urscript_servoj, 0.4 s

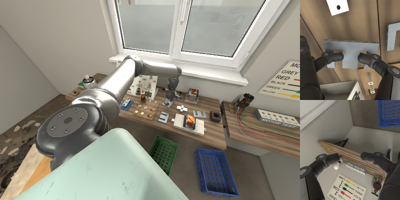R joints 91 83 -105 126 -59 -44 9, 515 -448 152, 58 -28 -76, -25 83 -50, 38, tips 0 -29 129, 23 102 129, 0 27 131, -23 101 131. L joints 89 39 -112 66 -67 6 124, 637 357 48, 6 2 -100, -100 -8 -6, 25, tips 0 24 129, 23 -87 141, 0 -19 130, -23 -83 143. Torso joints 733. Base. Head 45 46. Camera 112 57 681, 49 50 -72, 71 -70 0
servoj([1.5915, 1.4436, -1.8272, 2.2011, -1.0357, -0.7756, 0.1545]) # right
rq_move(178) # right
set_thumb([0.000, -0.029, 0.129]) # right
set_index([0.023, 0.102, 0.129]) # right
set_middle([0.000, 0.027, 0.131]) # right
set_ring([-0.023, 0.101, 0.131]) # right
servoj([1.5596, 0.6744, -1.9554, 1.1468, -1.1618, 0.1008, 2.1577]) # left
rq_move(204) # left
set_thumb([0.000, 0.024, 0.129]) # left
set_index([0.023, -0.087, 0.141]) # left
set_middle([0.000, -0.019, 0.130]) # left
set_ring([-0.023, -0.083, 0.143]) # left
set_torso([0.733])
set_base([0.000, 0.000, 0.0000])
set_head([0.7934, 0.7985])

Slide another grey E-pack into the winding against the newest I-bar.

servoj([1.6098, 1.4419, -1.8578, 2.1980, -1.0198, -0.7786, 0.1484]) # right
rq_move(179) # right
set_thumb([0.000, -0.028, 0.129]) # right
set_middle([0.000, 0.027, 0.130]) # right
set_ring([-0.023, 0.103, 0.129]) # right
servoj([1.6564, 0.6995, -2.0290, 1.3448, -1.0953, 0.0465, 1.8335]) # left
rq_move(234) # left
set_thumb([0.000, 0.010, 0.122]) # left
set_index([0.023, -0.089, 0.139]) # left
set_middle([0.000, 0.002, 0.117]) # left
set_ring([-0.023, -0.079, 0.144]) # left
set_torso([0.736])
set_head([0.7917, 0.7985])
